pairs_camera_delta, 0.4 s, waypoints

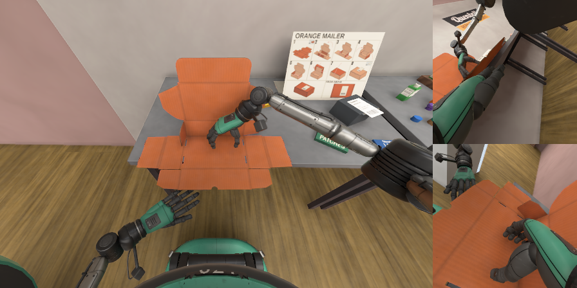R 32 3 553, 3 66 75, -100 2 2, 70, tips 15 5 125, 21 89 125, 5 90 125, -13 90 121, -27 88 110. L -142 245 557, 32 0 95, -79 54 27, 30, tips 55 -104 74, 27 -143 96, 5 -154 102, -17 -145 97, -40 -123 85. Base. Head 0 43. Camera 1255, 0 -61 -79

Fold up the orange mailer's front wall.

R: position x=-12 y=+3 z=+23 rotation rx=+3.8 ry=-1.3 rz=+0.4 grip=-8 thumb thumb_x=+0 thumb_y=+7 thumb_z=+0 index index_x=+0 index_y=-5 index_z=+0 middle middle_x=+0 middle_y=-3 middle_z=+0 ring ring_x=+0 ring_y=-1 ring_z=+0 little little_x=+0 little_y=+3 little_z=-1 | L: position x=+86 y=-14 z=+5 rotation rx=-0.3 ry=+0.1 rz=+0.1 grip=+1 thumb thumb_x=+0 thumb_y=+0 thumb_z=+0 index index_x=-1 index_y=+0 index_z=+1 middle middle_x=+0 middle_y=+0 middle_z=+0 ring ring_x=+0 ring_y=+0 ring_z=+0 little little_x=+0 little_y=-1 little_z=+0 | base forward=+0 left=+0 turn_left=+0.0
